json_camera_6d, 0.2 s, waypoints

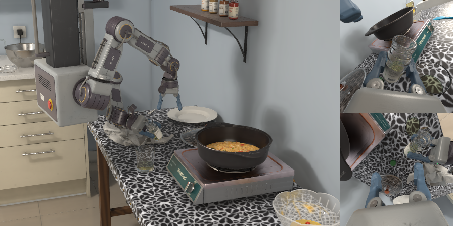R -1 -24 2009, -1 95 33, -99 -4 9, 72. L -64 71 2031, 85 30 -43, -48 78 -41, 39. Base. Camera 869, 0 -95 -32
{"right": {"position": [-0.001, -0.024, 2.009], "rotation": [-0.101, 0.324, -0.941, -0.995, -0.040, 0.093], "gripper": 0.072}, "left": {"position": [-0.064, 0.071, 2.031], "rotation": [-0.214, -0.556, -0.803, -0.478, 0.777, -0.410], "gripper": 0.039}, "base": [0.000, 0.000, 0.000]}

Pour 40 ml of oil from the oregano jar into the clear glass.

{"right": {"position": [-0.001, -0.024, 2.009], "rotation": [-0.101, 0.324, -0.941, -0.995, -0.040, 0.094], "gripper": 0.072}, "left": {"position": [-0.068, 0.063, 2.024], "rotation": [-0.096, -0.714, -0.693, -0.549, 0.619, -0.562], "gripper": 0.000}, "base": [0.000, 0.000, 0.000]}
